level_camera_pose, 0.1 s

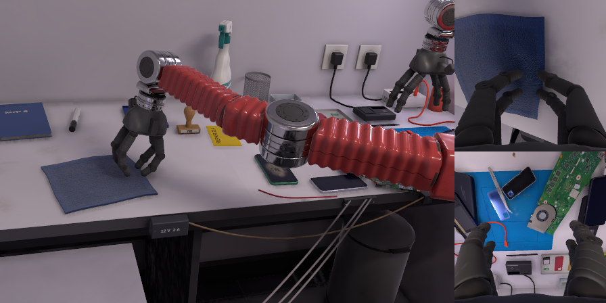R 549 451 1279, 0 100 0, -95 0 -31, 126, tips 18 -74 147, 18 74 147, -18 74 147, -18 -74 147. L -155 578 1038, -19 98 -10, 85 22 49, 23, tips 18 18 146, 18 -21 147, -18 -21 147, -18 19 146. Camera 1358, 4 45 89, 100 -10 0
R637613570500600500405500469126t500500500i500500500m500500500r500500500 L461644510481598490585522549023t500500500i500500500m500500500r500500500

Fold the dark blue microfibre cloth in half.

L467646512493600497589508546031t500508502r500507502
